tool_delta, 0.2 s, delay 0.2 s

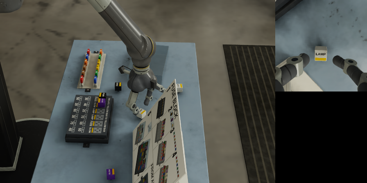R 11 1110 1248, 0 100 0, 62 0 78, 45, tips 0 -35 176, 30 125 157, 0 34 178, -30 122 159. Camera 2027, 0 64 77, 100 0 0

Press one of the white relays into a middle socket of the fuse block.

R500500508500500500501t500500500i500500500m500500500r500504497
